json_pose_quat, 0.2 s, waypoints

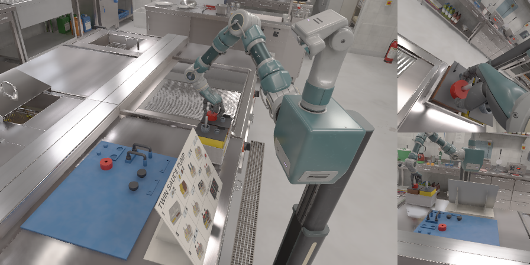R 234 -523 173, -1 0 -100, -92 38 1, 48, tips 15 13 124, 24 76 126, 7 77 126, -10 40 66, -21 39 60. Base. Camera 475 683 892, -12 -82 -57, -99 9 8
{"arm": {"position": [0.234, -0.523, 0.173], "rotation": [0.005, 0.556, -0.831, -0.004], "gripper": 0.048, "thumb": [0.015, 0.013, 0.124], "index": [0.024, 0.076, 0.126], "middle": [0.007, 0.077, 0.126], "ring": [-0.010, 0.040, 0.066], "little": [-0.021, 0.039, 0.060]}, "base": [0.000, 0.000, 0.000]}

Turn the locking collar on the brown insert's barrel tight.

{"arm": {"position": [0.234, -0.523, 0.172], "rotation": [0.005, 0.458, -0.889, -0.005], "gripper": 0.030, "thumb": [0.017, 0.038, 0.119], "index": [0.023, 0.067, 0.124], "middle": [0.006, 0.067, 0.123], "ring": [-0.010, 0.040, 0.063], "little": [-0.021, 0.039, 0.058]}}
